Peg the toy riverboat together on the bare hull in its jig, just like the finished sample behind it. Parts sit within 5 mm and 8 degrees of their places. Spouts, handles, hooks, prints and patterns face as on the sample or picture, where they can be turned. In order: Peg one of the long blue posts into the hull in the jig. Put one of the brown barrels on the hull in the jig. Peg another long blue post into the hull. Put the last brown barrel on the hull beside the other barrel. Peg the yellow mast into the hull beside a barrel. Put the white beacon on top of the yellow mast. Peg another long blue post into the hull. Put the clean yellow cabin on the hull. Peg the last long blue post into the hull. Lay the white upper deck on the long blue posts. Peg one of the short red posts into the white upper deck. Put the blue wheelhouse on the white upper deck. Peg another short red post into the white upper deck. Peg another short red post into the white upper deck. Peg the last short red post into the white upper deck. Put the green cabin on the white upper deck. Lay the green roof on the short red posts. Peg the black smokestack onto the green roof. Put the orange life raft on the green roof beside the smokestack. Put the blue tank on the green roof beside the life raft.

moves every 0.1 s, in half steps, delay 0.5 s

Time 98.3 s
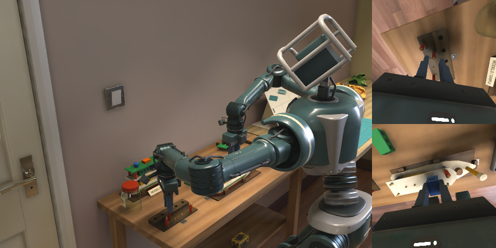C521 R545680606500600501568500574026e595604658 L479693539500600500470500595026e508623472

hold
L498500501500500500474
hold
hold
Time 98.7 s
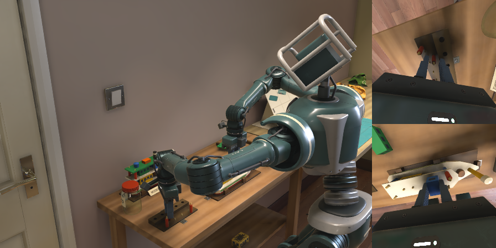C521 R545683606499600500568500574026e594606658 L479699538500600500470500596026e508623473

hold
hold
hold
hold
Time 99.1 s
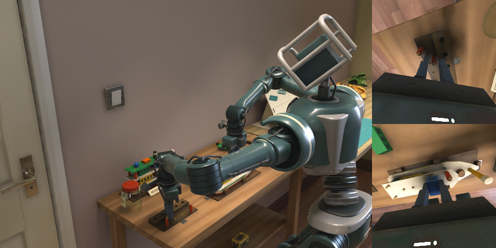C521 R545683606499600500568500574026e594606658 L479699539500600500470500596020e508623473

hold
R500508500500500500511 L500488500
R500502500 L501472502
R500500500 L507460510500506500500
R499494498 L517454520500512500500
R500486500 L532454535500522500500
